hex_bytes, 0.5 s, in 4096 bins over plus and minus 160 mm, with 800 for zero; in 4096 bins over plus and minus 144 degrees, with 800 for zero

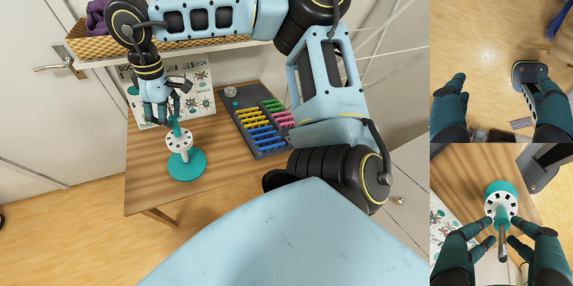R -138 297 304, 0 100 -1, -21 -1 -98, 29, tips 19 -22 130, 19 23 131, -19 17 129, -19 -17 129. L -483 335 -68, 0 100 0, 79 0 62, 112, tips 19 66 131, 19 -66 131, -19 -66 131, -19 66 131. Base. Head -38 54. Camera 571, 0 81 59, 100 0 0

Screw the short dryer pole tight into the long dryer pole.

8618AE7FC80680C4B4B948007F180D80080C8018008138038007E380B800800800800800800000800800800800800800800800800800800800800800800800800
